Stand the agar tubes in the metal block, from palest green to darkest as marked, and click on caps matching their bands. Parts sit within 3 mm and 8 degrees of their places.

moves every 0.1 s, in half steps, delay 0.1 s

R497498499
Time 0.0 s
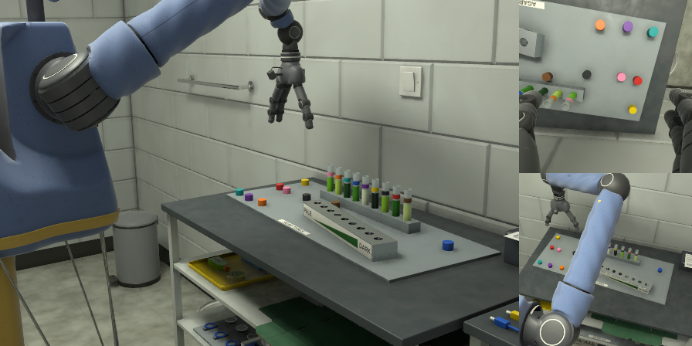C513 R523561730500600500446500584152t500408677i515590678m485590678e515447622

R497496490
R498494474500502500500
R500490448500504500500
R502486420500504500500
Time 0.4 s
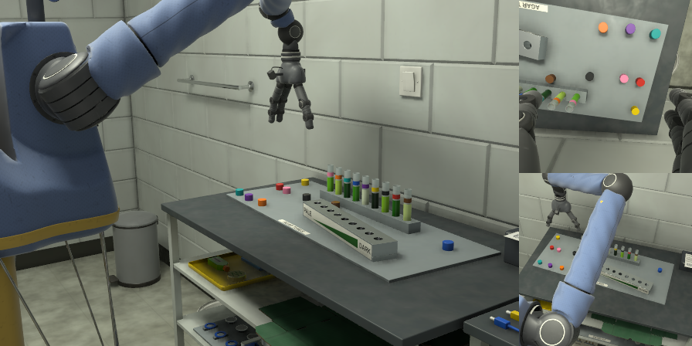C513 R523560726500600500447500585152t500408677i515590678m485590678e516447619

R504484402e519488409
R503482393500504500500e515486402
R503482393e514490401
R504482394498502501500
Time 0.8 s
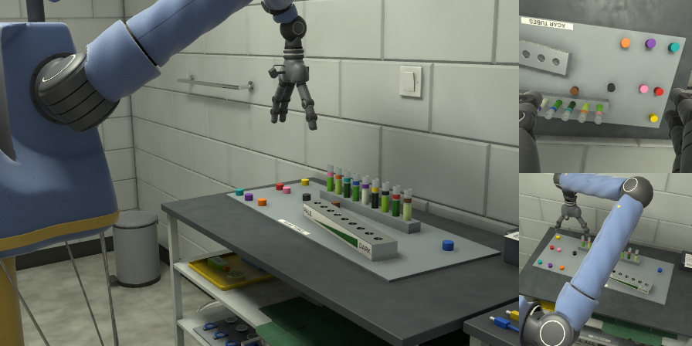C513 R524557704500600501449499586152t500408677i515590678m485590678e520444599

R503484395498504501500
R504484394e504498402
R503484393497504499500e499498402
R503482393e496502401
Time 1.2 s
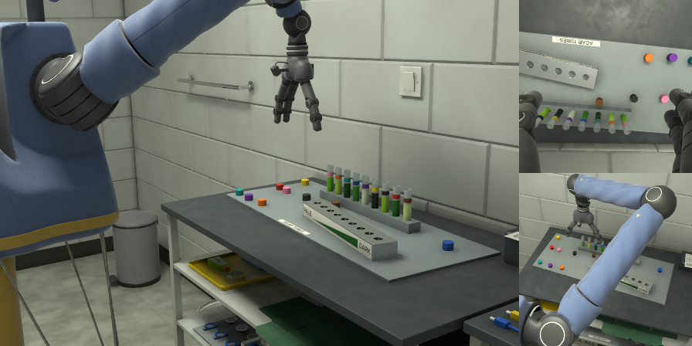C513 R526554681500600501451499587152t500408677i515590678m485590678e522443575

R503484397496504502500e494506404
R503484409e493508412
R502488429498502501500e492508432
R500492453497502499500
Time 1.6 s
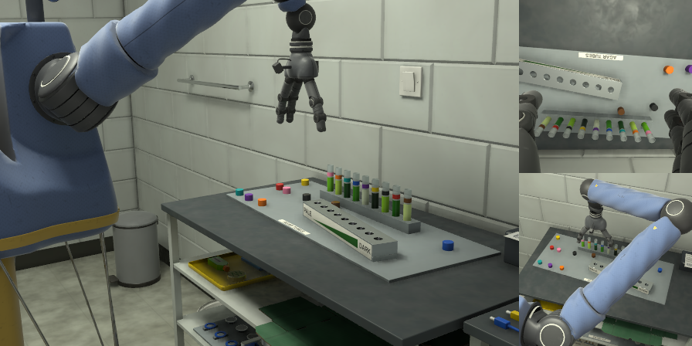C513 R527551659500600501453499588152t500408677i515590678m485590678e520443553

R499494476
R498494492
hold
hold
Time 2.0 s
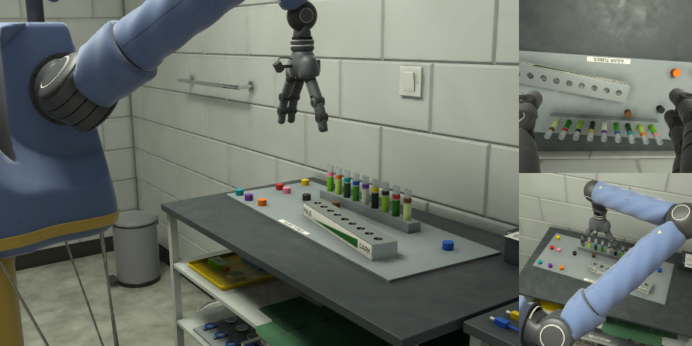C513 R528551654501600500453500588152t500408677i515590678m485590678e519444547

hold
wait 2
R495496503
hold
R496496500
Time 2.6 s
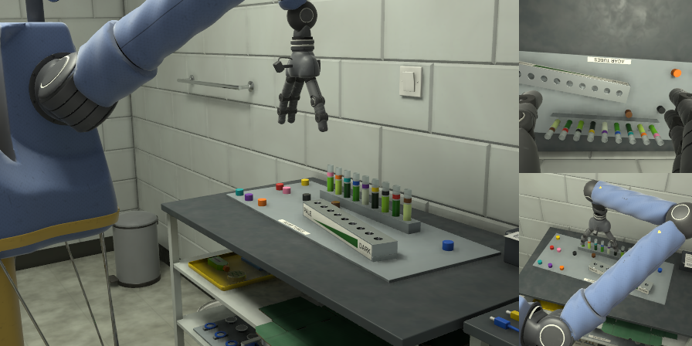C513 R528551654500600500453500589152t500408677i515590678m485590678e519443547

R496496500
hold
R496498502500498500500t500504500i500496500m500496500
R502498504500488500500t500512500i500488500m500488500
R505500506500476500500
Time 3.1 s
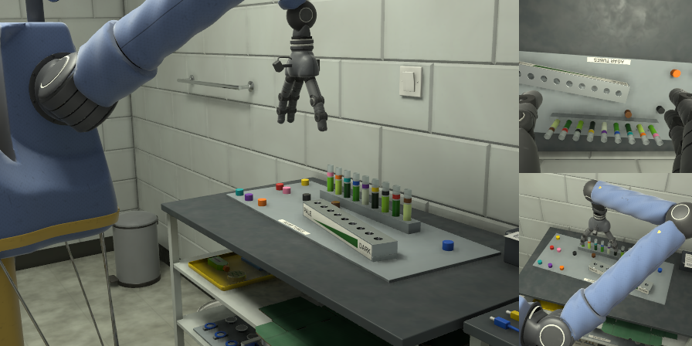C513 R527550654500600500453500588152t500409677i515589678m485589678e519443547

R512504510500470500500t500510499i500490499m500490499
R521506514500470500500t500508499i500490499m500490499e506500515
R527508518500470500500t500507500i500489500m500489500e506500520
R532510522500470500500t500506500i500488500m500488500e508504525
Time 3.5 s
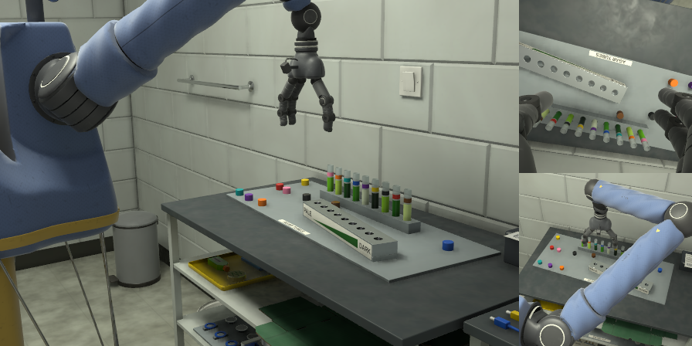C513 R531552656500600500436500577128t500423677i515574678m485574678e520443549

R537516524500470500500t500506500i500487500m500487500e510510529
R541518526501470497500t500507500i500488500m500488500e511510530
R541520526501470497500t500508500i500488500m500488500e514512531
R539520527501470497500t500508500i500488500m500488500e514512531
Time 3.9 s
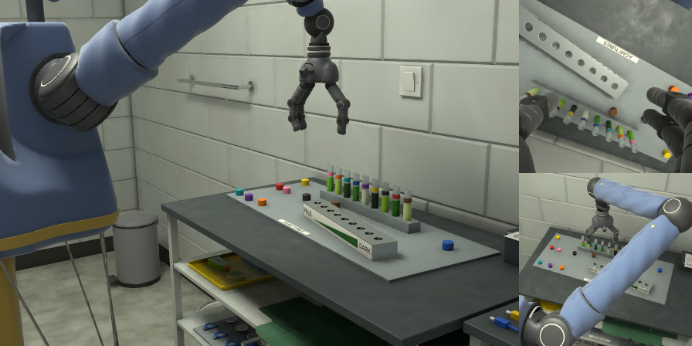C513 R539556661500600500420500560105t500431677i515559678m485559678e521444556

R538524526502470499500t500509500i500488500m500488500e512512532
R540524525502470499500t500509500i500488500m500488500
R540524525501470497500t500510500i500488500m500488500
R537526524499470498500t500510500i500488500m500488500
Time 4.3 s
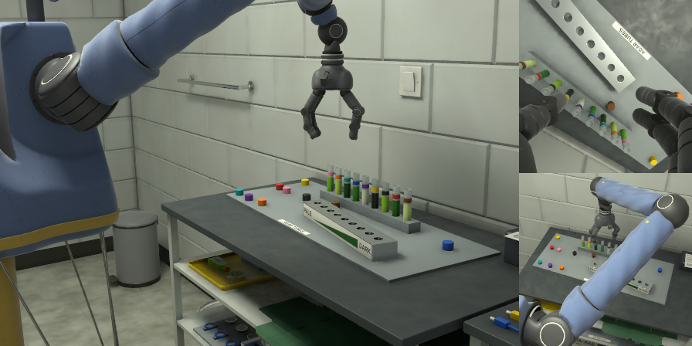C513 R549561667499600500408499540081t500442677i515545678m485545678e524446563

R535528525499470498500t500511500i500488500m500488500
R535528525501470497500t500512500i500488500m500488500
R534532523502470499500t500512500i500495500m500495500e520532526
R533532521502470499500t500512500i500496500m500496500e527546522
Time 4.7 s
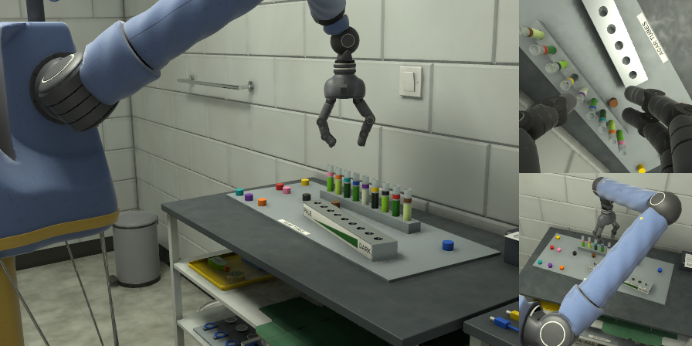C513 R557568672500600499402500517054t500455677i515531678m485531678e526448572

R532534519502470499500t500512500i500498500m500498500
R532534519501470497500t500503499i500497499m500497499
R531534520501470497500t500511496i500489497m500489497e517536529
R526534520501470497500t500503500i500499500m500499500e523548524
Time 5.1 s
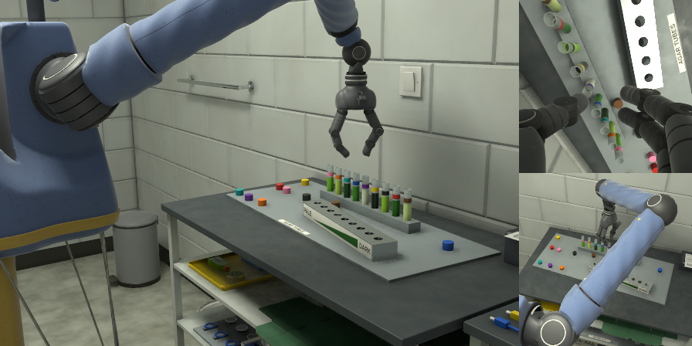C513 R565576677499600500400499494037t500468677i515527678m485527678e530455578

R523534515500470500500t500513497i500492498m500492498e520542521
R519528511500470500500t500498502i500505502m500505502
R514522509501470497500t500498501
R506516508501472497500e510524511
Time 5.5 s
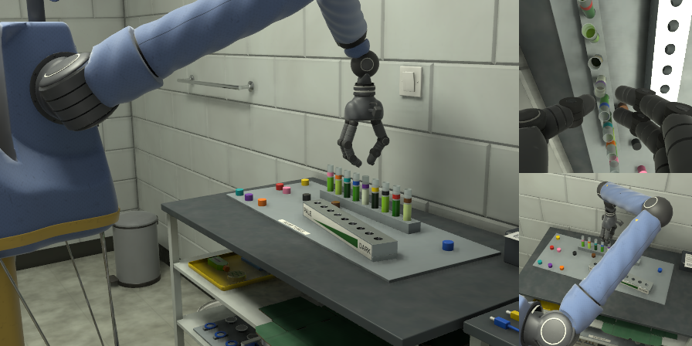C513 R571584680499600500404499471022t500476674i515521676m485521676e533462583

R503510505502476499500t500499501e513530504
R504508503500484500500i500501500m500501500e511526503
R501502502500492500500e506516504
Re504510503
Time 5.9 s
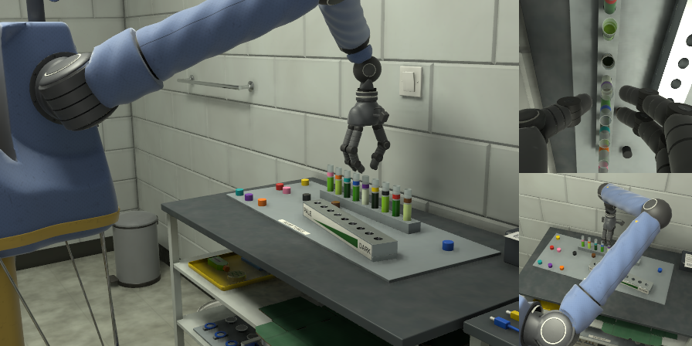C513 R573587681500600500411500455032t500472676i515526678m485526678e535466584

hold
hold
R499512498t500504500i500495500m500495500
R503530496t500505500
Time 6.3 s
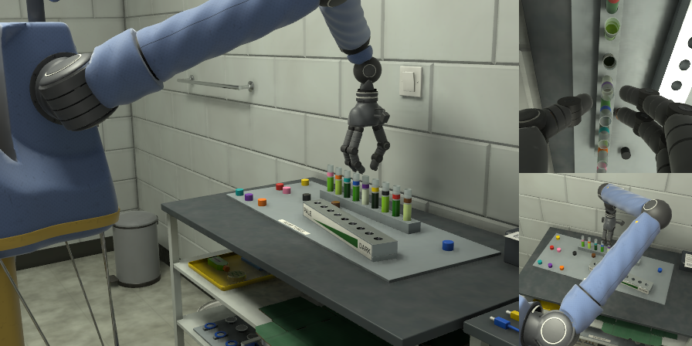C513 R573587682500600500411500454032t500472677i515526678m485526678e535466583

R501538497t500505500i500495500m500495500
R499532498t500505500i500495500m500495500
R496524500t500505500i500495500m500495500
R496516500t500505500i500495500m500495500
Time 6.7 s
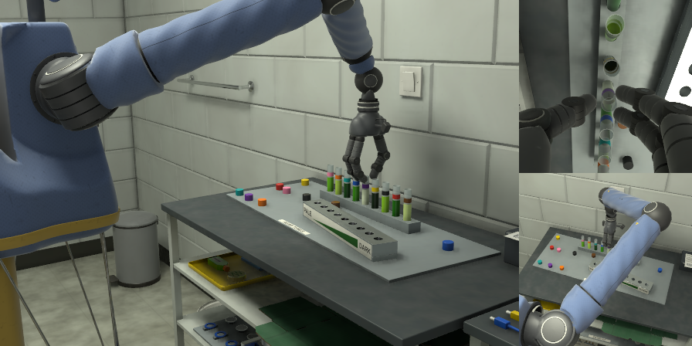C513 R574595681500600500411500454021t500478677i515521678m485521678e536471584

Rt500505500i500495500m500495500
R498500501t500505500i500495500m500495500
R498498501t500501500i500494500m500494500
Rt500502499i500498499m500498499
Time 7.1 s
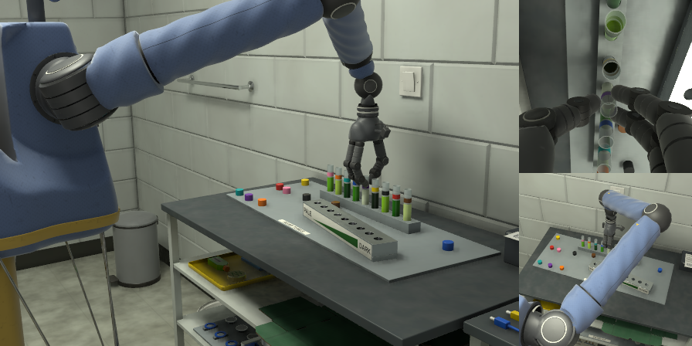C513 R574597681500600500411500454010t500483677i515516679m485516679e537472584

R497490499t500506497i500497498m500496498
R497478499t500510496i500495497m500495497
R496458502
R491444500t500509497i500494498m500494498
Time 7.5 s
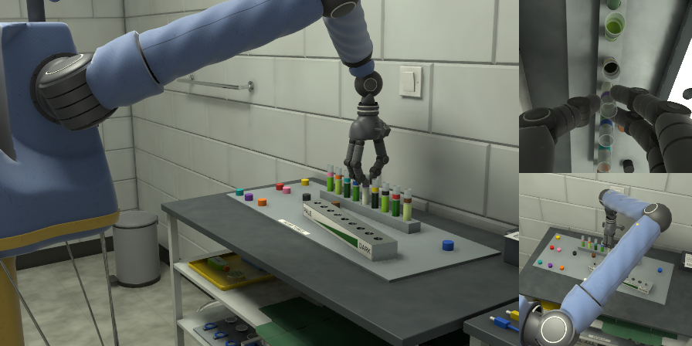C513 R574596681500600500411500454008t500484676i515515678m485515678e537471584

R470446490500502500500
R446458483498506501500e492476475
R427470481498508501500m500493497e493480472
R417478482497508504500e494488471
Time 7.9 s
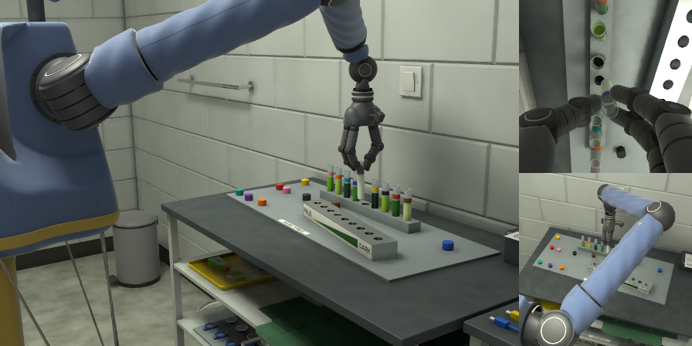C513 R568585679500600500410500456007t500485676i515515678m485515678e535465579

R411486480497508504500e497496472
R412492482497508504500e501500475
R422498484498508505500e502504479
R438502485500506504500e503506483
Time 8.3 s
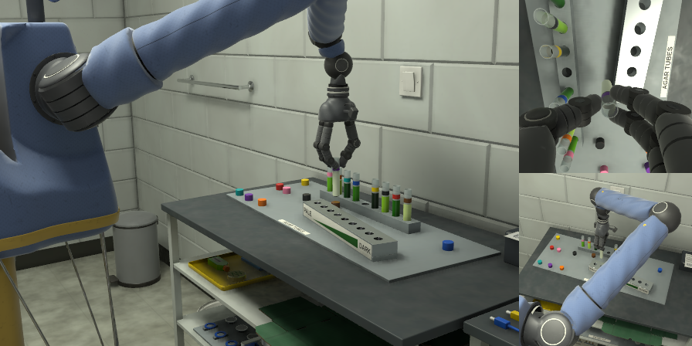C513 R550583674499600499408499461007t500485676i515515678m485515678e533463572

R455504487499506503500
R470502490
R487500496499502503500
hold
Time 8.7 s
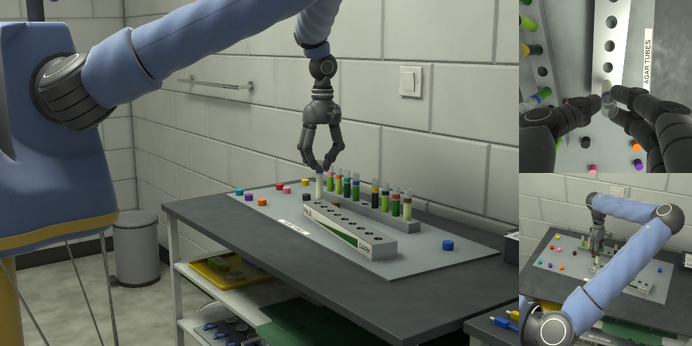C513 R540584671497600499406497465007t500485676i515515678m485515678e533463569

R498496501
hold
R496496502
R495500507
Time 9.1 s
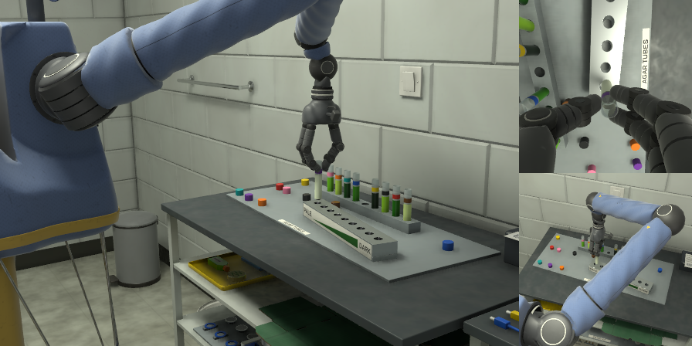C513 R540584671496600499406496466007t500485676i515515678m485515678e534463568

R494504514
R496508513
R496510509
R496514505
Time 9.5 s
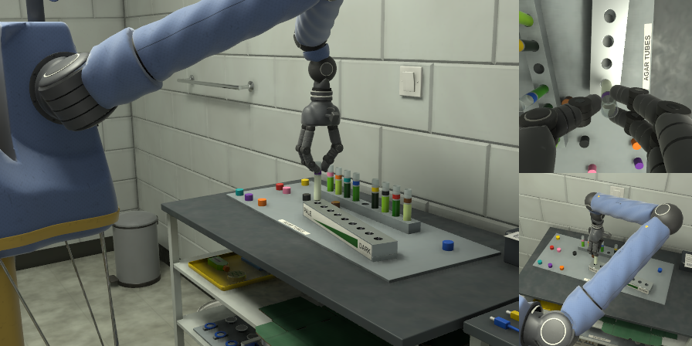C513 R539585673496600499406496466007t500485676i515515678m485515678e534464571

R496516502
R498524501
R498530501
R497530499
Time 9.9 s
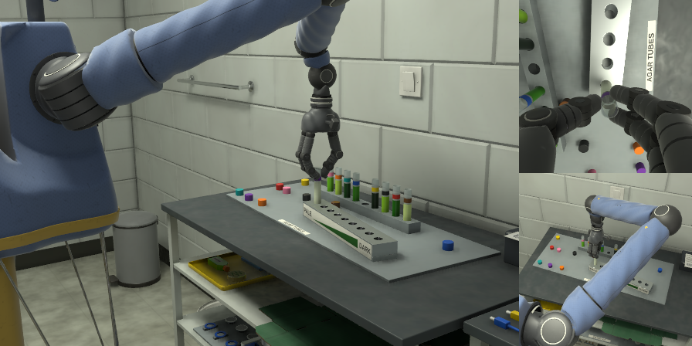C513 R539590674496600499406496466007t500485676i515515678m485515678e535467572

R496522500
R496510500
hold
hold
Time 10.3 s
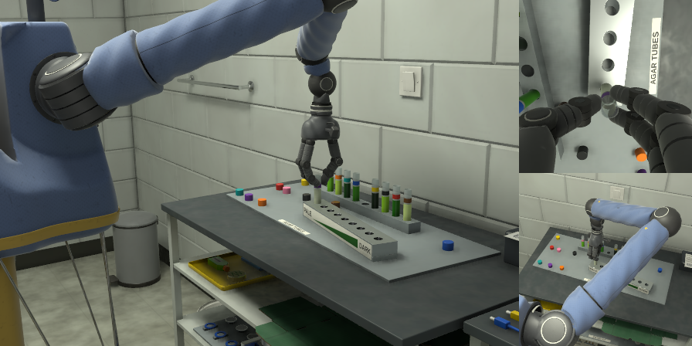C513 R539595674496600499406496466007t500485676i515515678m485515678e536470573

hold
R498498501t500506498i500495498m500495499
R498496501t500502499i500498499m500498499
Rt500499500i500501500m500501500
R496494502t500498500i500502500m500502500
R496488502t500497500i500503500m500503500e496492502
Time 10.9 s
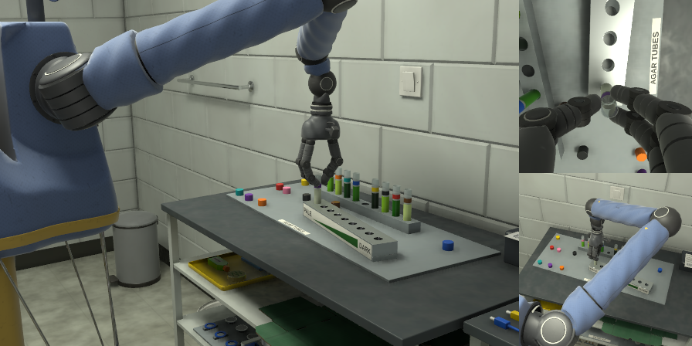C513 R539594674496600499406496466009t500484676i515515678m485515678e536470573

R496480500t500496500i500504500m500504500
R496466500t500490500i500510500m500510500
R501454497
R520452487500498500500m500506500
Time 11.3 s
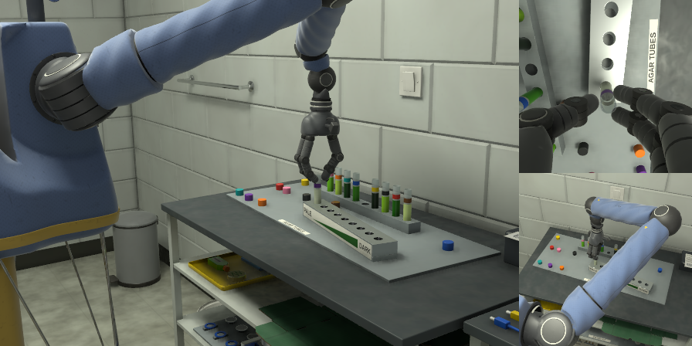C513 R539590674496600499406496466019t500479677i515520678m485520678e535467572

R541454475499496498500
R563468461499494498500e494490467
R581480452e496496462
R587490446501496497500e499504462
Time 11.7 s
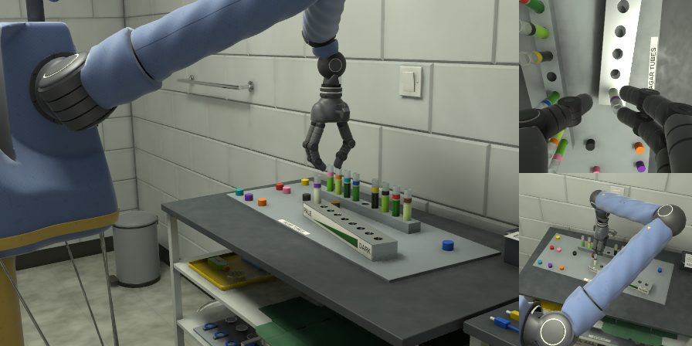C513 R548582668497600499407497463032t500472677i515527678m485526678e533463566

R586496445501494497500e501510466
R585500447501494497500e502512474
R585504447500494496500e503514480
R585510447e505516484
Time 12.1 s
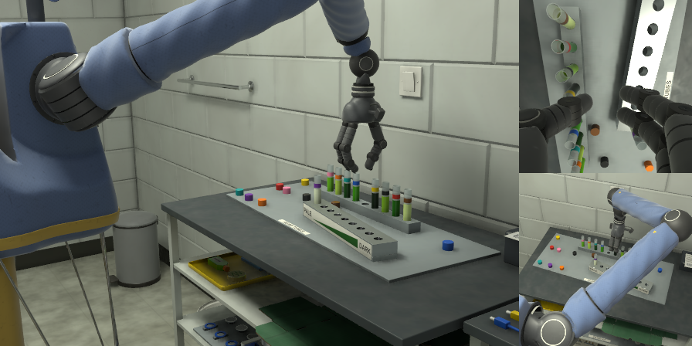C513 R568581657497600500409498459032t500472677i515527678m485526678e533464558

R585514447500496496500e507520487
R575518453501494497500e508520494
R563520461501494497500
R544518473500496496500
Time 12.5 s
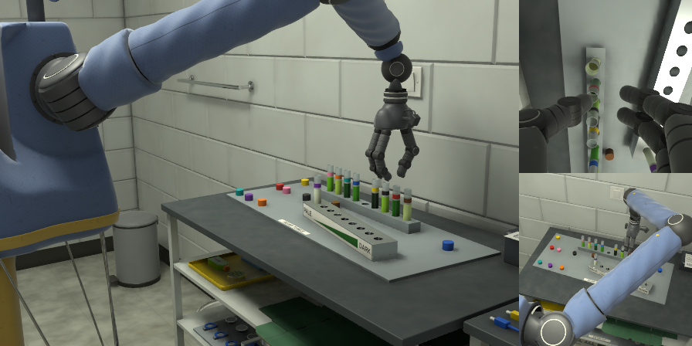C513 R587585645498600500410499456032t500472677i515527678m485526678e534467554

R525514483
R510506493
R502500499499498498500
R496496502
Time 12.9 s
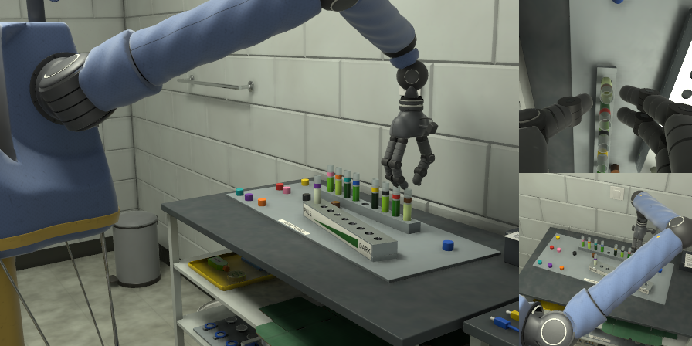C513 R594589641500600500411500454032t500472677i515527678m485526678e535469554

hold
hold
hold
R498510501t500505500i500494500m500495500
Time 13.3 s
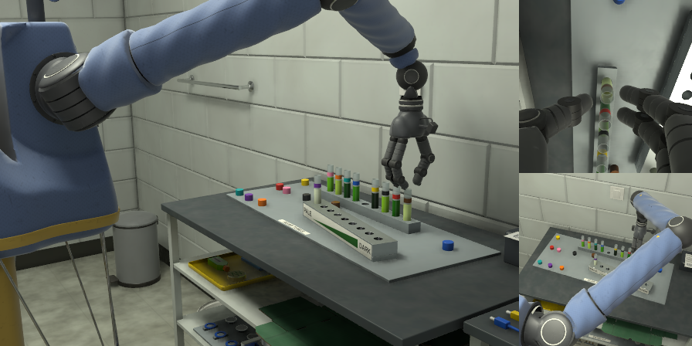C513 R594589641500600500412500453032t500472677i515527678m485526678e535469554

R500524500e513534500
R500532500t500505500m500495500e518550495
R498530501t500505500i500494500m500494500
R498522501t500505500i500494500m500495500
